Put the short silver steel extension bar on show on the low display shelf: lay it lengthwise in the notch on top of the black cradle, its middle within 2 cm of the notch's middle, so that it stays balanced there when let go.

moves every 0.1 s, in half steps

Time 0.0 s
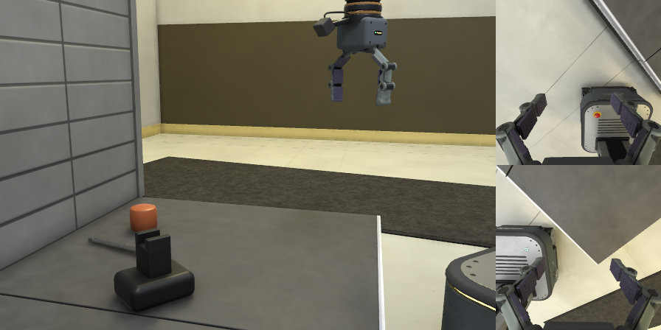C511 R549510459500600500450500587106e579403515 L581510310500600500450500587106e652458350

R502498500500500500460 L502498500
R494496499500502500460
R480494496500504502460
R453490492499510504460
R425486488501518506460
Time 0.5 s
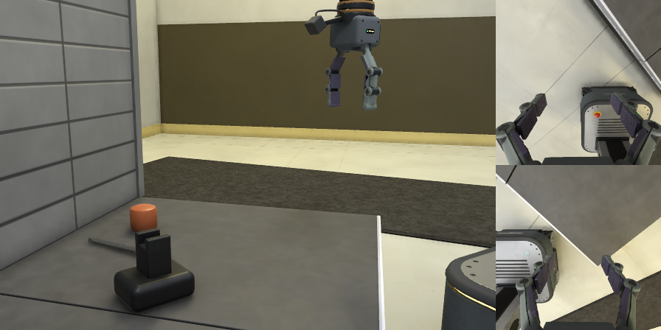C511 R544510458499600500454500589075e580405515 L581510310500600500450500587106e652458350

R399482486500526508460
R383480483501534513472
R376478479501538515500
R376478479501542515500
R379478480501544515500
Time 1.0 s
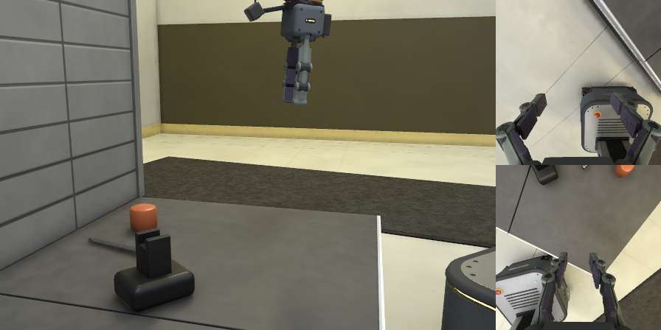C511 R520506455492600501476497597040e584426505 L581510310500600500450500587106e652458350

R381478481501544516500
R383478481501544516500
R385478483501544516500
R385478483501544516500
R383478483503544517500
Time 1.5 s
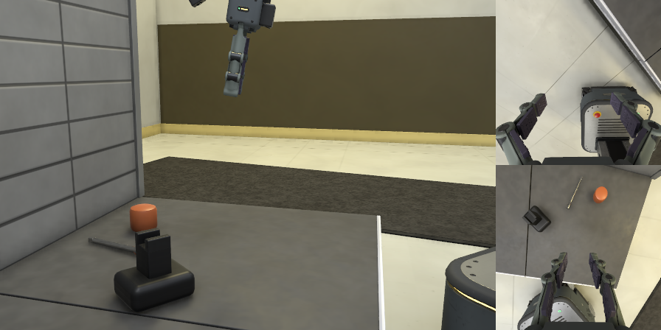C511 R491501451482598506514497599040e575441486 L581510310500600500450500587106e652458350

R379478482503544517500
R375478481503544517500
R375476481503540517500
R375476481501538515500
R391476485501530513500
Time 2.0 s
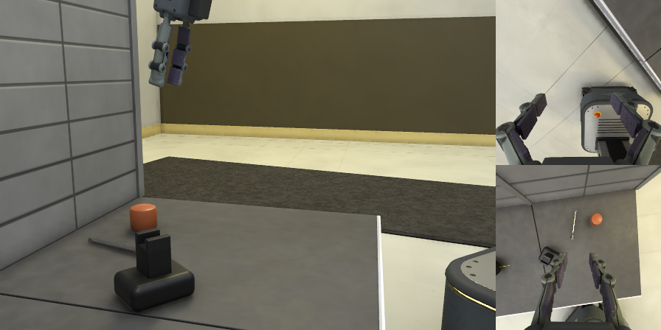C511 R463497447476596513544499590040e558440463 L581510310500600500450500587106e652458350

R411480487502522511500
R442484492502514509500
R468490495
hold
hold
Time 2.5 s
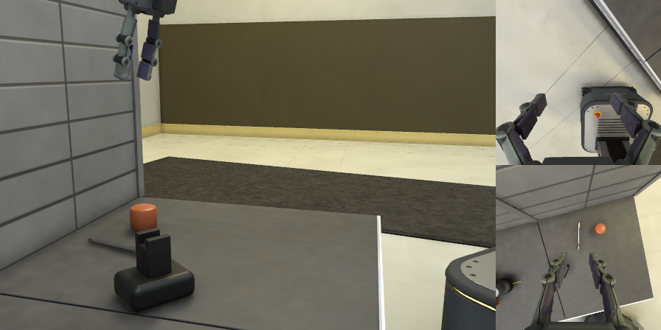C511 R453495445474595516551500586040e548433452 L581510310500600500450500587106e652458350

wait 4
R504494501
hold
hold
R502496500
hold
hold
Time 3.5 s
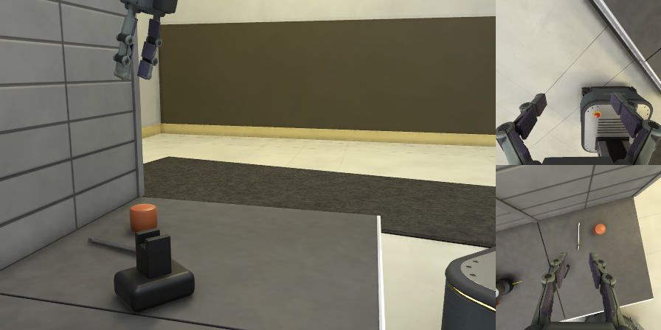C511 R453495445473595516551500586040e548433453 L581510310500600500450500587106e652458350

R502498500 L500500500
R502502500 L500504500
R502512500e497512497 L500514498e498514498
R502522500e498524498 L502524498e498528498
R502534500e498538498 L502536498e500542498
R502542500e498544498 L502544500e498546500
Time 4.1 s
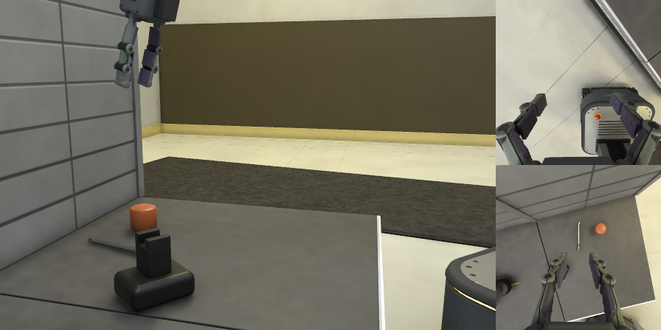C511 R453498445473595516551500586040e548437452 L581514310500600500450500587106e652462350

R502552500e497546495 L502554500e498548500
R502556498e497546495 L502558500e498550500
R502554498e497546495 L502556500e498550500
R502548498e497548495 L502552500e498550500
R502546500e498548498 L500548500e498550500
